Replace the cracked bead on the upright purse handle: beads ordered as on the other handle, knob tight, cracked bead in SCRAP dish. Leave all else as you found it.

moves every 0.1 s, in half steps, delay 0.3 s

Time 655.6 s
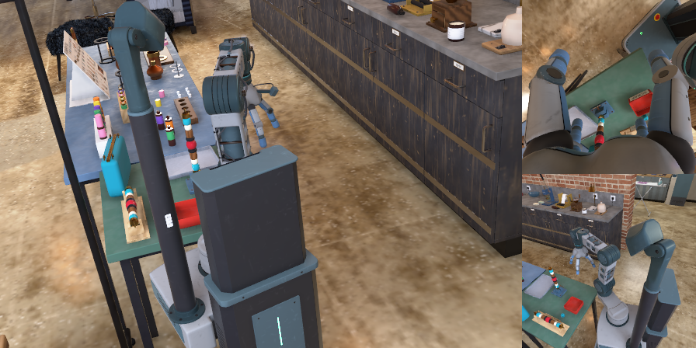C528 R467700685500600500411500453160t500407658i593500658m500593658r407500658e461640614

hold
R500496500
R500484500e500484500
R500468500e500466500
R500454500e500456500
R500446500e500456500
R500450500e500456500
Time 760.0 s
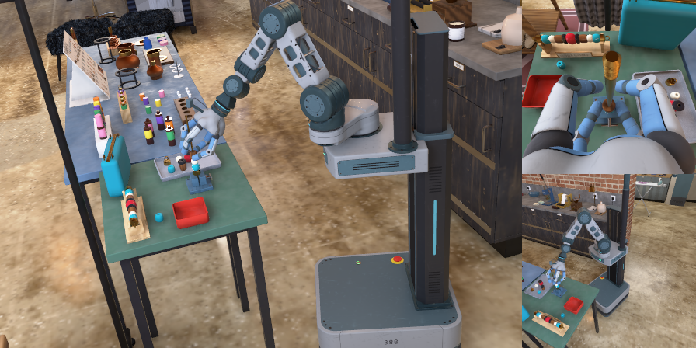C528 R415721709431571483532550581035t500474656i525500656m500528657r472500657e501621703

R500476500
R500452500
R500424500e545482466
R500402500
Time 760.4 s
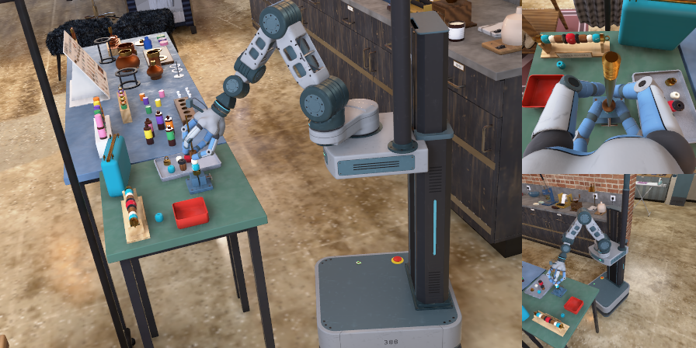C528 R415721709431571483532550581030t500478654i517500653m500527657r472500656e501621702

R500390500
R500390500
R499392502
R499394504
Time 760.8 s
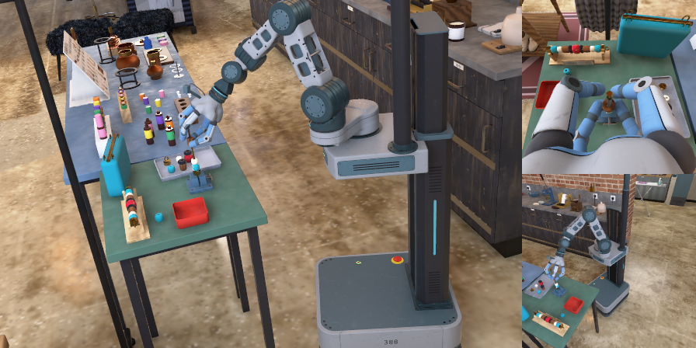C528 R415703709431570484532550581029t500478654i517500653m500527657r473500656e512616694

R496418530500498500500
R492452558500496500500
R486500581498494499500
R487540587498494499500
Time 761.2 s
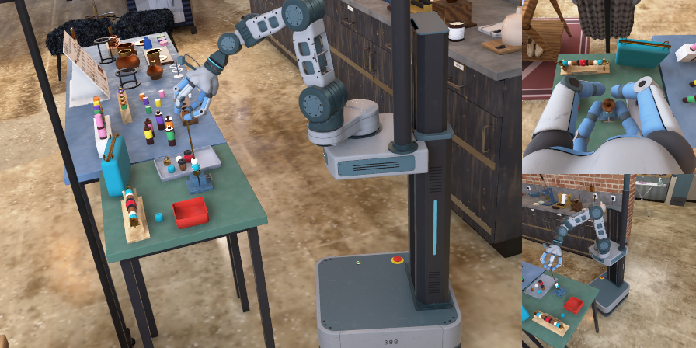C528 R415683710431571484532550581029t500478654i517500653m500527657r472500656e518614690

R490572577499492502500
R494590559499492502500
R496602543500494500500
R497606533500494500500
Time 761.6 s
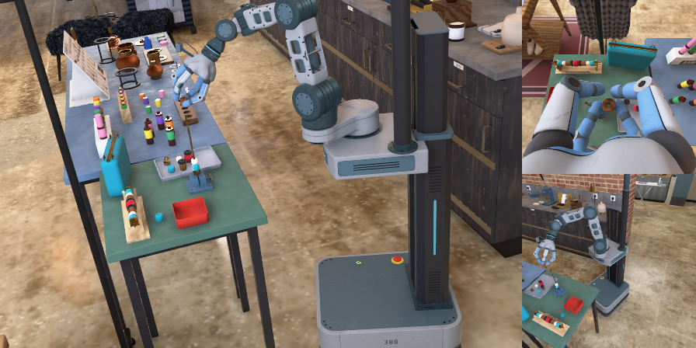C528 R413681724432571481530550582029t500478654i517500653m500527657r472500656e511614700

R498606529500494500500e460536560
R496604530500494500500e461548559
R498604532502496501500e460552563
R498604529502494501500e461552566
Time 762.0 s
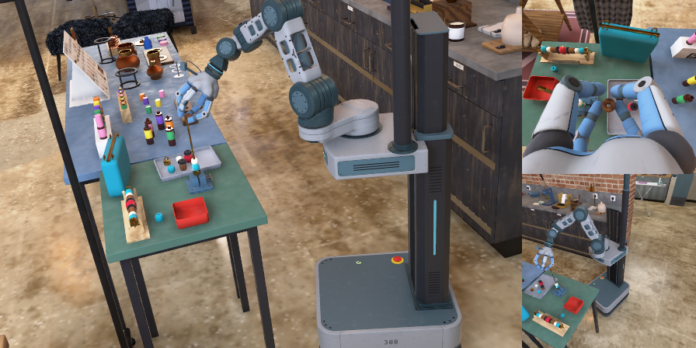C528 R412701734433571477525550583029t500478654i517500653m500527657r472500656e501619714

R499600527500496500500e463554563
R498590522500496500500e468552556
R500574513
R499562507
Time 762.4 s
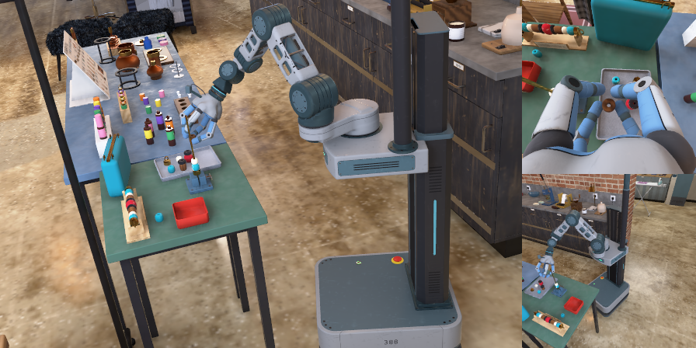C528 R411724740434570474520550584029t500478654i517500653m500527657r472500656e493630728

R500550503
R500542500
R500524500
hold
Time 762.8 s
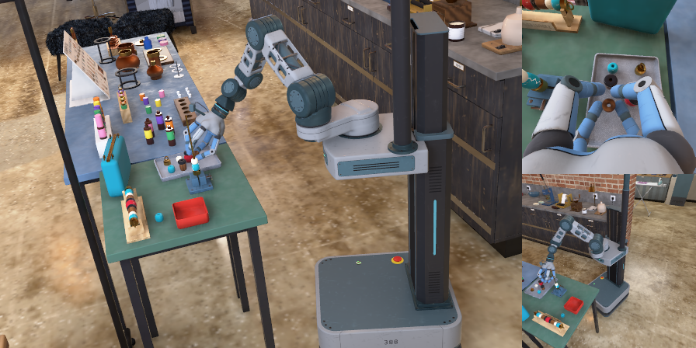C528 R411740744434570473519550584029t500478654i517500653m500527657r472500656e487640738

hold
hold
R500500500
hold
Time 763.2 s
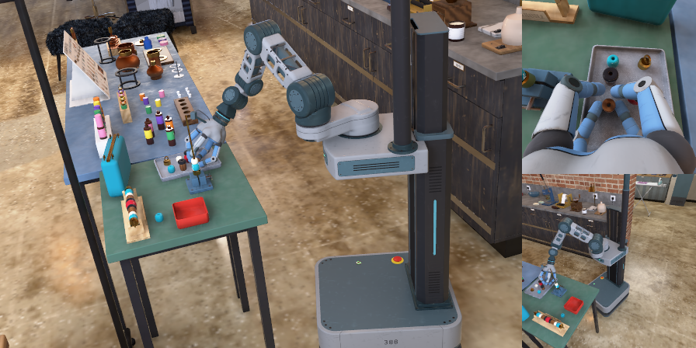C528 R411746744434570473519550585029t500478654i517500653m500527657r472500656e485643740

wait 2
R498498499i501500501r509500497
Rt500496501i506500502m500496498r504500498
R496496499t500490502i514500504m500504500r496500500
R496494499t500486503i518500504m500509501r492500501
R502482501i515500503m500510501r491500501
R511468499r493500501
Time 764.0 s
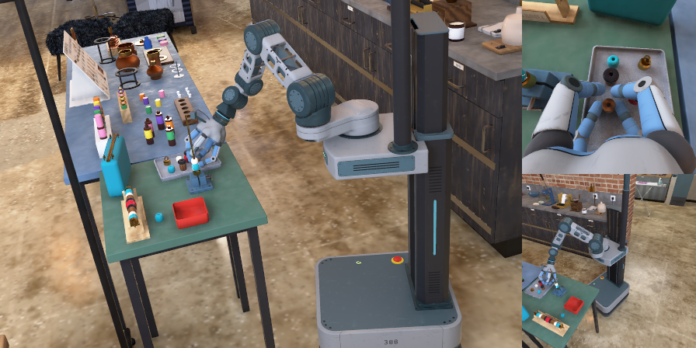C528 R411746743434570473519550585030t500478655i518500653m500527657r472500656e485643740

R531450484500502500500m500503500r497500501
R549438467500504500500
R562438447499506502500
R565446434499508502500
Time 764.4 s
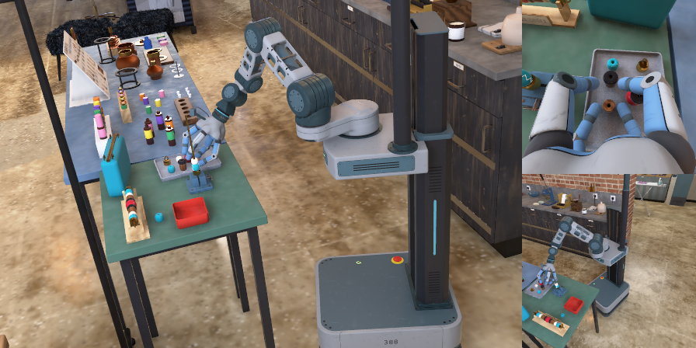C528 R411742743434570473519550584052t500464657i535500657m500536658r464500657e486640738

R562460422499510502500
R554470410499508502500
R529480406499508502500e539474419
R500490410499510502500e525488420
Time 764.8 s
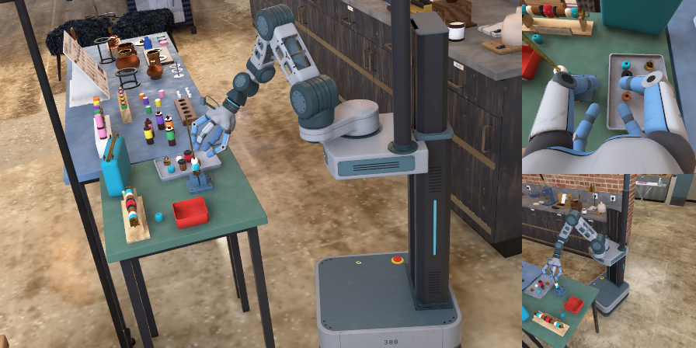C528 R423730734432570476522550583053t500464658i536500657m500536657r463500658e498628726

R460498435499510502500e494504447
R429502467499506502500
R430504485
R449502490500502500500
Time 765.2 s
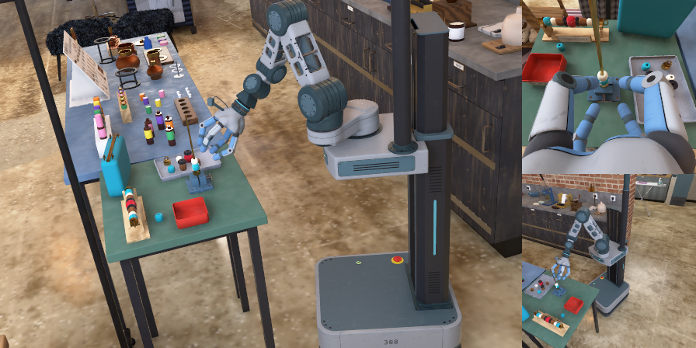C528 R429725713429568481528552581053t500464658i536500657m500536657r463500658e505622707

R474500494
hold
hold
hold
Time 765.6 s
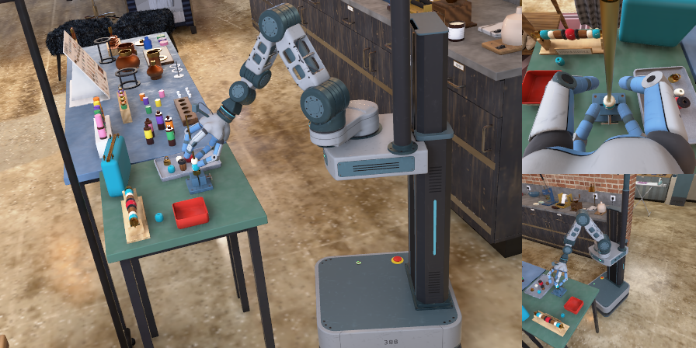C528 R417725709429568482530552580053t500464658i536500657m500536657r463500658e499624705

hold
R500502500t500512500i489500500m500488500r513500500
R500504500
R500504500t500511500i488500500m500488500r512500500
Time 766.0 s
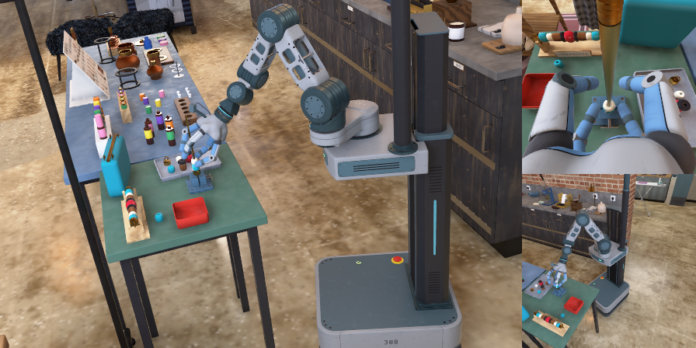C528 R415725709429568483530552580053t500464658i536500657m500536657r463500658e499624705

Ri495500500m500495500
Ri499500500m500498499r503500499
Rt500503498i497500498m500493497r508500496
Rt500501500i498500500m500495499r504500499
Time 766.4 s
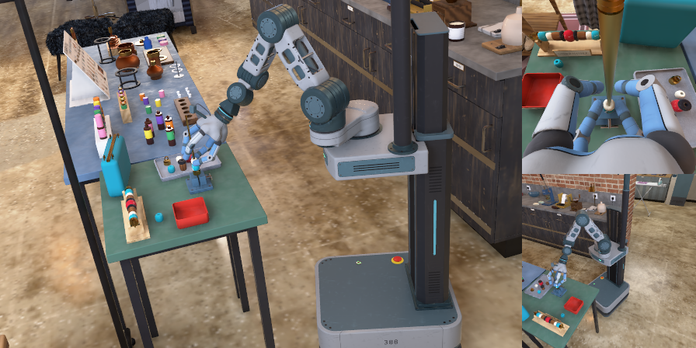C528 R415726709429568483530552580032t500476658i525500657m500527658r473500659e499625706

Rm500494499r505500498
Rt500499501m500494499r505500499
R500496500m500493498
R500476500m500493498r507500498
R498450499m500492498
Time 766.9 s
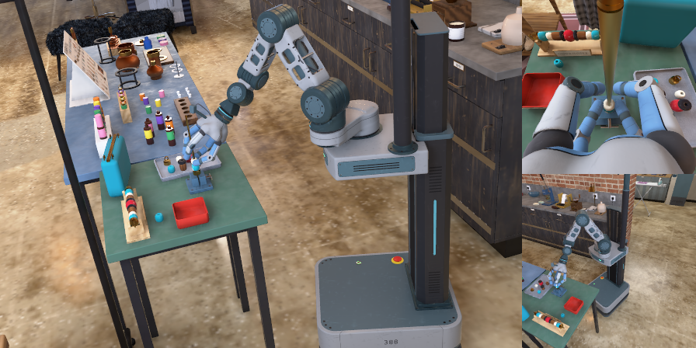C528 R416726709429568483530552580030t500478657i523500657m500527658r473500658e499625706

R498422499r508500497
R497400500m500491497r509500497
R497388500
R498386499m500490496r510500496
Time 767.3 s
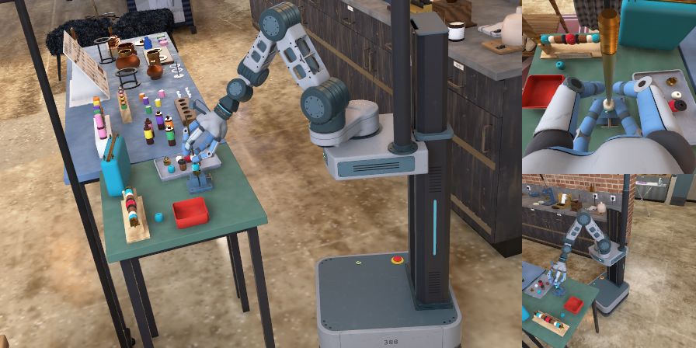C528 R416719709429568483530552580030t500477658i523500657m500526659r474500659e504620701

R498388499r510500496
R498388503r511500496
R499396514m500489495
R497412533499498502500r511500496
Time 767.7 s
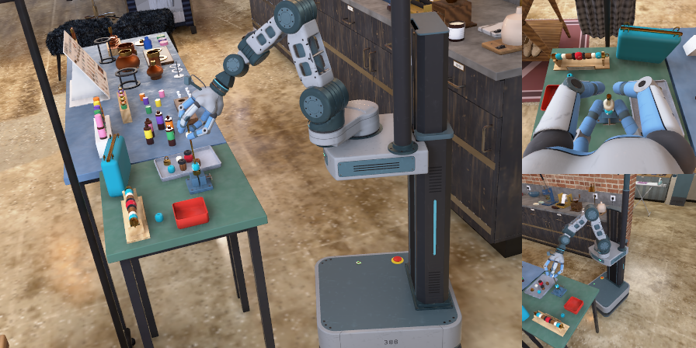C528 R416699709429568483530552580029t500477658i523500657m500526659r474500659e513616694

R496456569m500489495r512500495
R498502596500496500500m500489495
R496536604m500488495r513500495
R497552600500496500500
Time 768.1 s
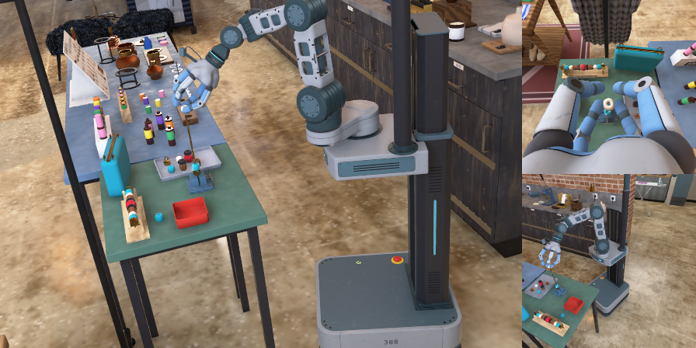C528 R415678712428568483530552580029t500477658i523500657m500525658r474500658e519614691

R500570584500496500500m500488494r514500494
R499584568499496502500m500487494
R500596554r515500494e462532570
R499602546500498500500e465538567
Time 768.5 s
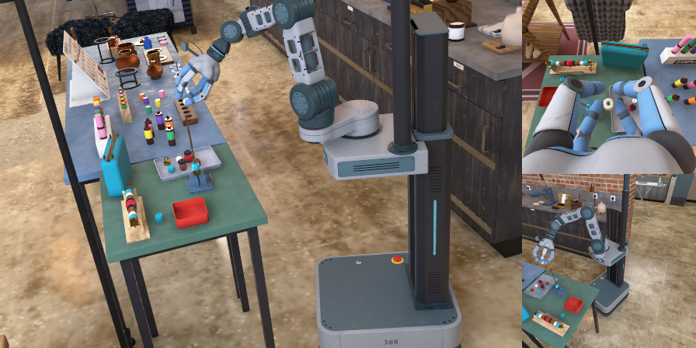C528 R415683732429568481528552581029t500477658i523500657m500525658r474500658e510615705

R502602540500496500500m500486494e466542568
R499604543r516500493
R499604543500498500500
R500602541503498500500m500485493
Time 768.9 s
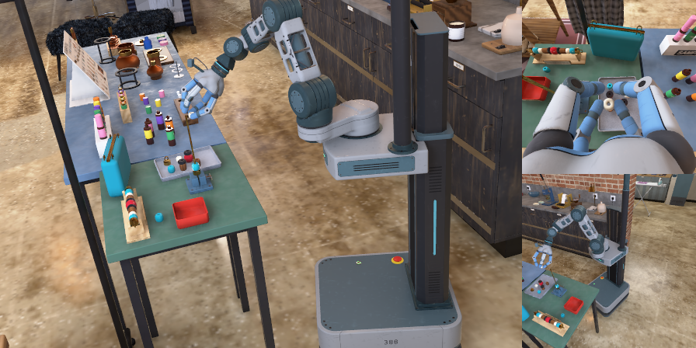C528 R415705746429567478525553581029t500477658i523500657m500525658r475500658e500624724

R501596537503498500500r517500493
R500588528500498500500
R501574518r517500492
R500562510m500484493r518500492
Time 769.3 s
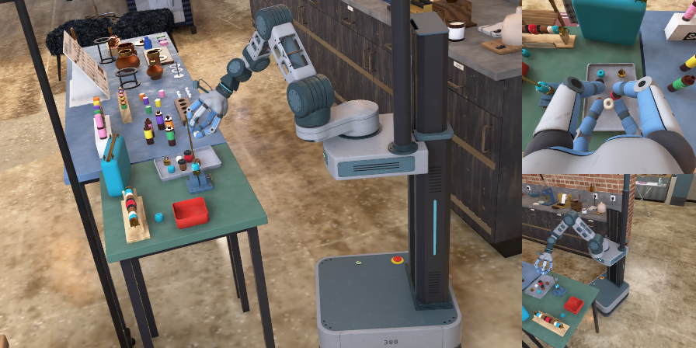C528 R415724754430567477523552582028t500477658i523500657m500525658r475500658e494632736

R500552503
R502542501e493530512
R500524500m500483493r519500492e496520505
R501508498m500483492e499506502
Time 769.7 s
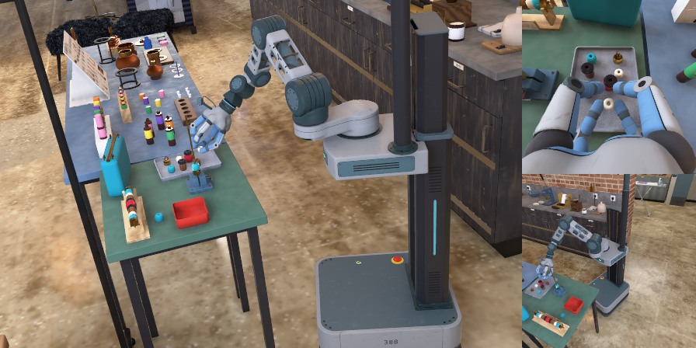C528 R414741758430567476522552582028t500477658i523500657m500525658r475500658e490643747

Rr519500491e500498500
Rm500482492r519500491
hold
Rt500494500i506500500m500487492r514500492
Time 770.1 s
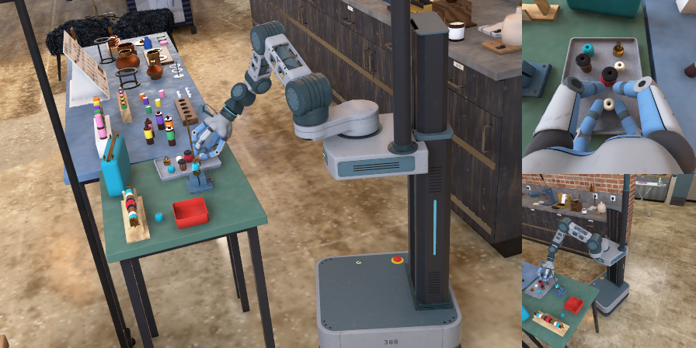C528 R415747758430567476522552582029t500477658i523500657m500525658r476500658e489647749

Rt500484500i517500500m500500494r501500494
R497498500i516500500m500502494r499500494
Rm500504495r496500495
R497496500t500496500m500505498r495500498
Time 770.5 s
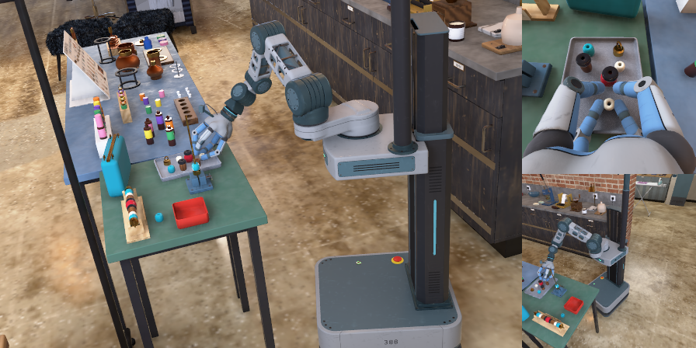C528 R415747758430567476523552582032t500474658i525500657m500525658r475500658e489647749

Rm500506500r493500500
R498498499m500508503r492500503
R498498499m500507504r492500504
R498498499m500506504r493500504
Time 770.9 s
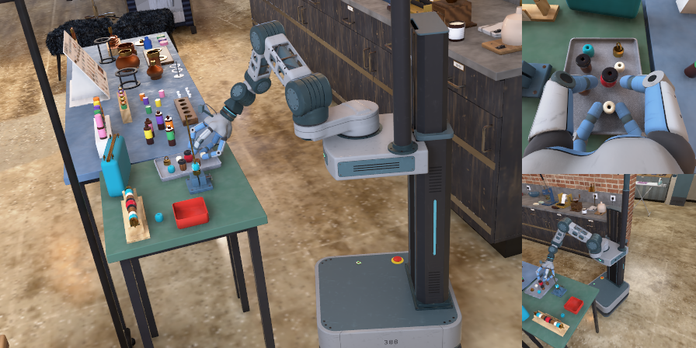C528 R414746758430567476523552582049t500461658i539500657m500529652r472500652e489646749

R500496500
R501492498m500504503r496500502
R510472490m500504502r496500502
R523452475m500502501r498500501
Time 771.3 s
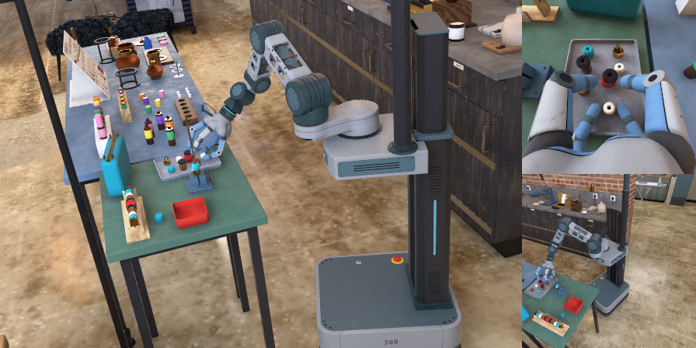C528 R414745758430567476523552582056t500461658i539500657m500536656r464500656e489646748

R535454443500502503500
R539468416500504503500m500499500r501500500
R541474400499504502500e534462428
R541476397498504503500e538462423
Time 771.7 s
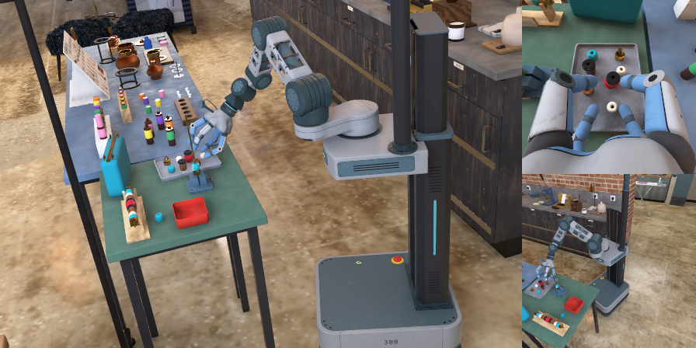C528 R416740756430567477523552582060t500461658i539500657m500540658r460500658e491641745

R543476398498504503500
R538480400499504502500
R520482401499504502500
R498488406498504503500e511490435
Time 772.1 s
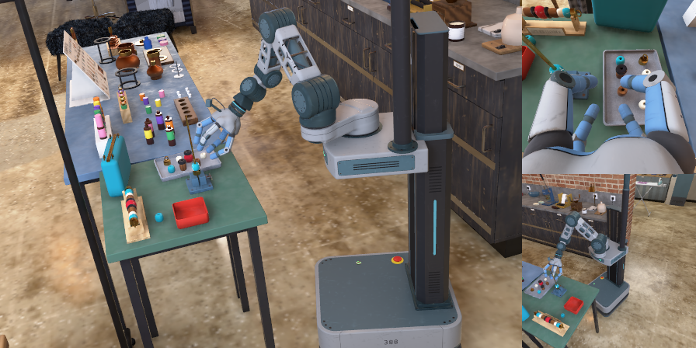C528 R425733736427566479524553581059t500461658i539500657m500539658r461500658e499632730

R458498434e484502449
R431506461500502503500e460512470
R430508482e461514482
R449502487
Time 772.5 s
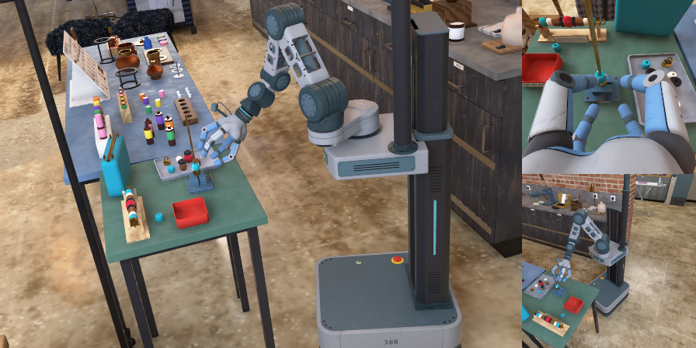C528 R428730713425564480526555580059t500461658i539500657m500539658r461500658e502627713

R475498493
R490502500500502500500
hold
hold
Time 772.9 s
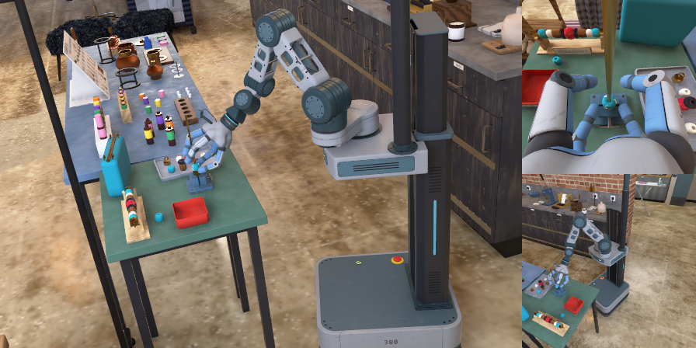C528 R416731709425563481526555579059t500461658i539500657m500539658r461500658e496629711

hold
R499502502t500513500i488500500m500487500r513500500
R500504500
Ri488500500m500488499
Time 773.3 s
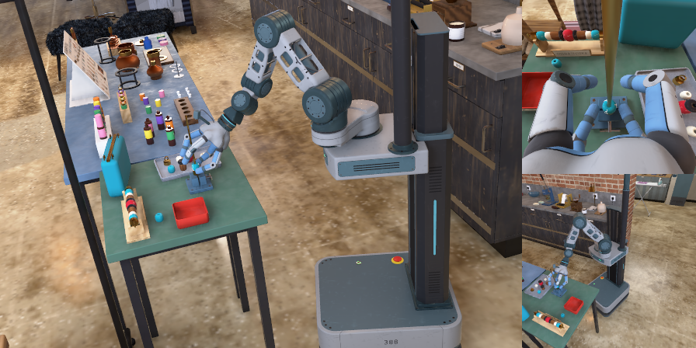C528 R415731709424563482527555579059t500461658i539500657m500539658r461500658e496629710

Rt500503499i496500499m500494498r505500498
Rt500503498i494500497m500491496r508500496
R500500500t500501500i498500500m500496499r504500499
Ri499500501m500496500r505500500
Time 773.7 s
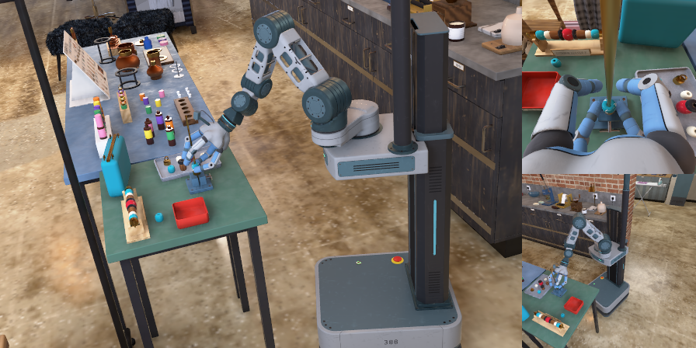C528 R415732709425563482527555579038t500473658i529500657m500530659r470500658e495630710

Rm500495500r505500500
Rm500494499r507500499
R500496500m500493498r507500498
R500476500m500493497r508500498
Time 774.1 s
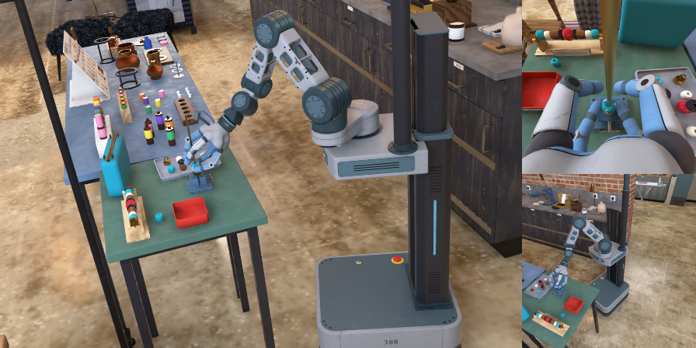C528 R415731709424563482527555579036t500474657i525500657m500530658r470500658e495630711

R500448500m500492497r508500497
R500418500m500491497r509500497
R500398500m500491497
R499388502m500490496r510500496
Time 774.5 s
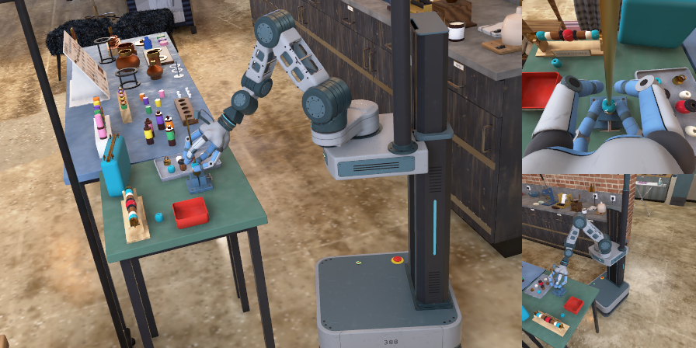C528 R415728709424563482527555579036t500474658i526500658m500529659r471500659e498626708

R499386502
R498384499m500489496r511500496
R498384499m500489496r511500496
R498386499m500488495r511500495
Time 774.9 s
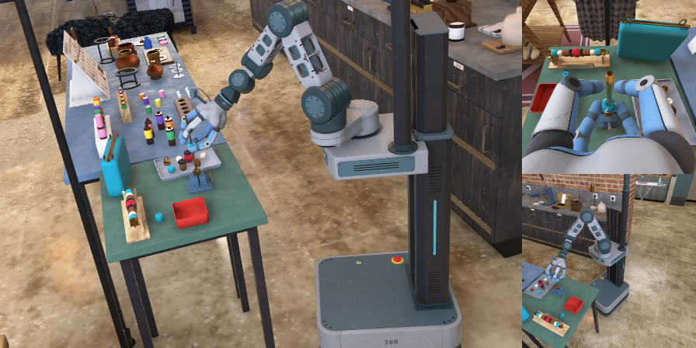C528 R415706709424563482527555579035t500474658i526500658m500529659r471500659e511617697

R499392492r512500495
R496428456503498490500m500487495
R494470421505500478500m500487494r512500495
R493504397506500474500r513500495
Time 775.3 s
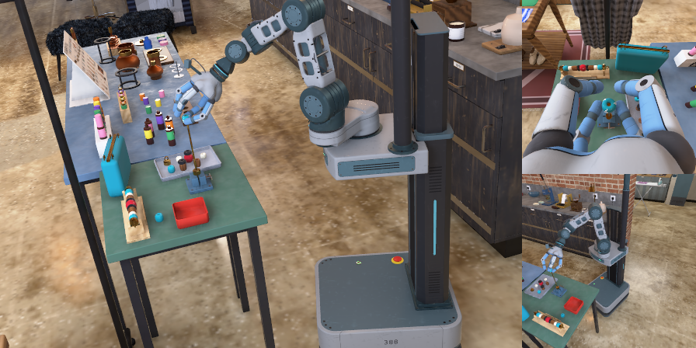C528 R415685709424563482527555579035t500474658i526500658m500529659r472500658e518614690

R495526394506500474500m500486494
R497548401507500472500r514500494
R497564411508500471500m500486494
R496582425508500471500m500485494r515500494
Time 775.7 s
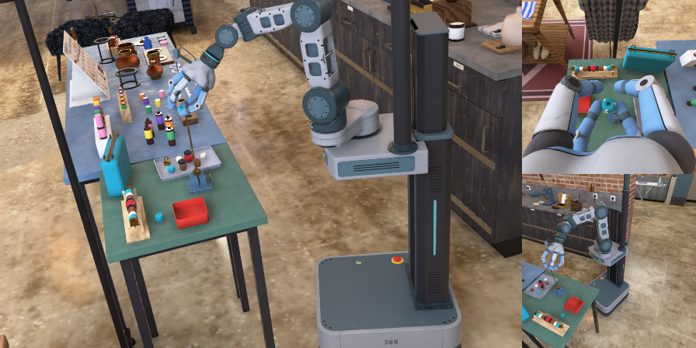C528 R415677695433573483533549581035t500474658i526500658m500528658r472500658e523614684

R496594441508498473500r515500494e439524477
R497602449508498473500
R499602453508500473500m500484494r516500494
R497604459507500472500m500484493r516500493
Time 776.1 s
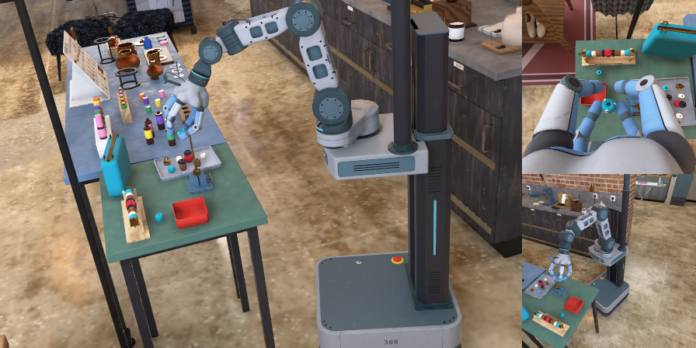C528 R414690676450586487542536583035t500474658i526500658m500528658r472500658e516615681

R496604461506500474500m500483493r517500493
R497602462506500477500
R499598466505500481500
R499580479503500490500m500482493r518500493
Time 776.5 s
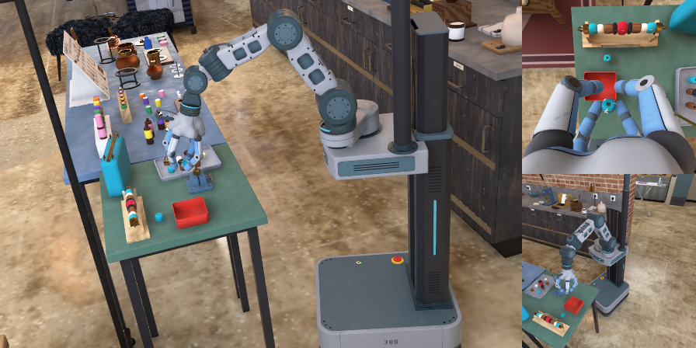C528 R414713666469595492548522585034t500474658i526500658m500528658r472500658e500622676

R499556492
R500528500m500481492r518500492
Rr519500492
hold
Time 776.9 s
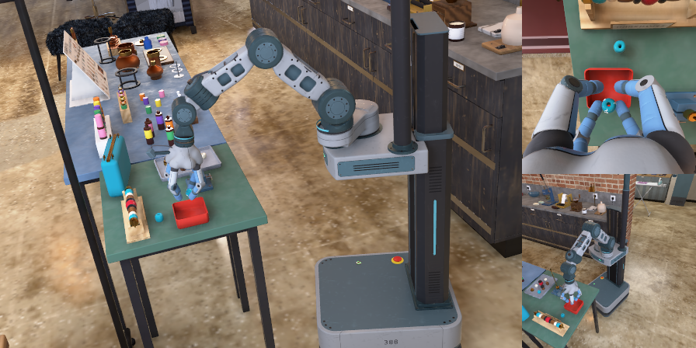C528 R414733659483599496550512586034t500474658i526500658m500528658r472500658e487632672

Rm500481492
Rm500480492r520500492
R500512500m500480491r520500491
R500534500r521500491
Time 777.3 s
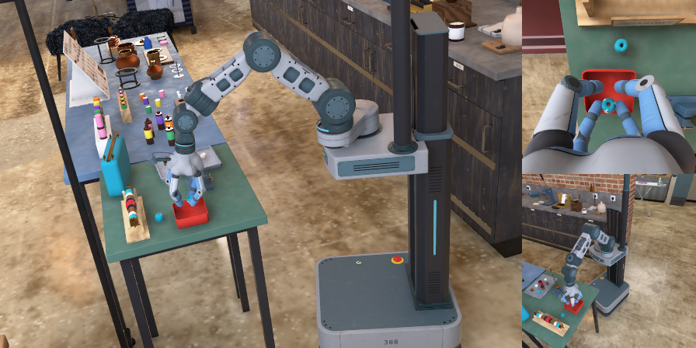C528 R414737659483598496550512586034t500474658i526500658m500528658r472500658e485634672

R500550500m500480491
R497552500m500479491
R499538502r522500491
R500518500m500479490
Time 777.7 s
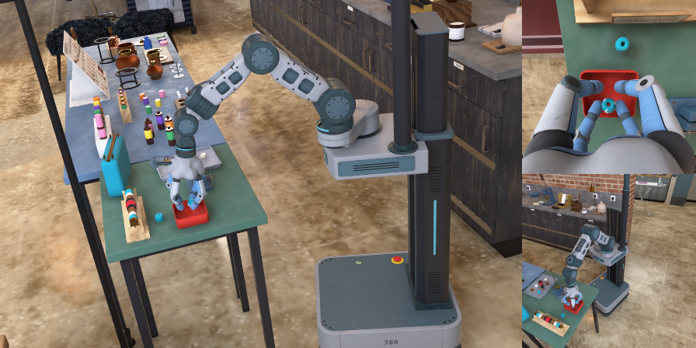C528 R414741659483598496550512586034t500474658i526500658m500527658r472500658e484635671

Rm500478490r522500490
hold
Rr523500490
Rt500494500i506500500m500483491r517500491
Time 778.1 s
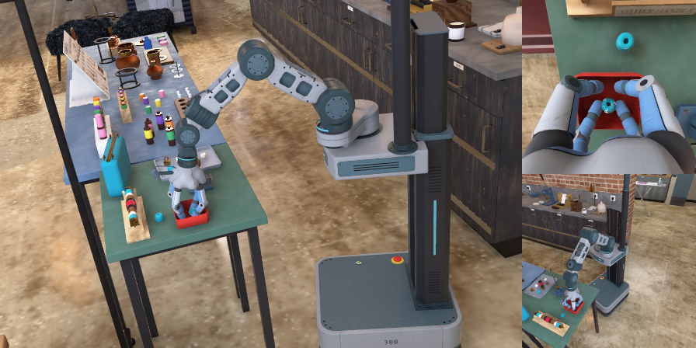C528 R414748659483598496550512586034t500474658i526500658m500527658r472500658e481639671

R502498501t500491500i509500500m500488491r512500491
Rm500490492r511500492
R500498500m500491492r510500492
R500498500m500492494r509500494
Rm500493496r507500496
